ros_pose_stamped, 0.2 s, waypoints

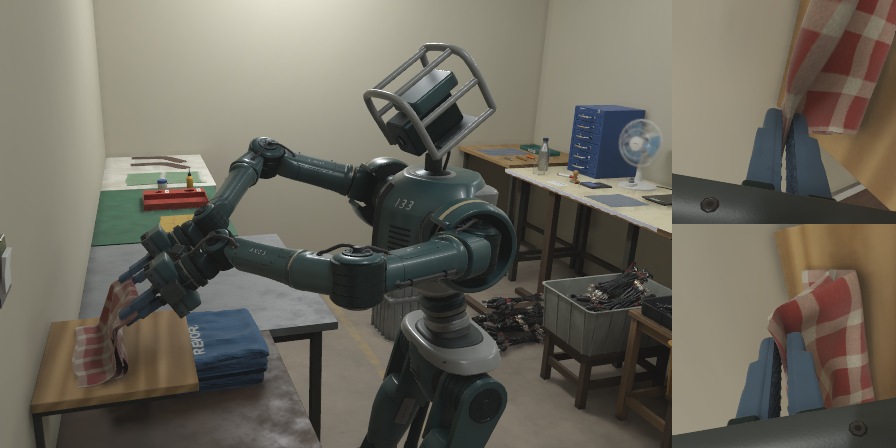R 680 -70 1128, 84 0 -54, -54 1 -84, 7. L 681 112 1130, 84 0 -54, -54 2 -84, 6. Base. Camera 664 1239 1639, -30 -91 -29, -95 31 2
right_pose: {position: {x: 0.6801, y: -0.0703, z: 1.1283}, orientation: {x: -0.620, y: 0.622, z: -0.336, w: 0.340}}
right_gripper: {position: 0.0068}
left_pose: {position: {x: 0.6809, y: 0.1124, z: 1.1300}, orientation: {x: -0.614, y: 0.627, z: -0.336, w: 0.342}}
left_gripper: {position: 0.0055}
base: {forward: 0.0000, left: 0.0000, turn_left: 0.000}

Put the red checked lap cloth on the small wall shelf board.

right_pose: {position: {x: 0.6687, y: -0.0707, z: 1.1163}, orientation: {x: -0.620, y: 0.622, z: -0.336, w: 0.340}}
right_gripper: {position: 0.0047}
left_pose: {position: {x: 0.6695, y: 0.1122, z: 1.1181}, orientation: {x: -0.613, y: 0.631, z: -0.336, w: 0.337}}
left_gripper: {position: 0.0027}
base: {forward: -0.0002, left: -0.0001, turn_left: 0.000}
